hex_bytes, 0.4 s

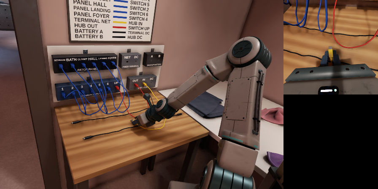R 31 539 758, -51 71 48, 69 1 72, 14. Base. Camera 555, 5 45 89, 99 -11 0

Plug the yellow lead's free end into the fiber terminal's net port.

8177FB7C07F78087FCFFE800800800
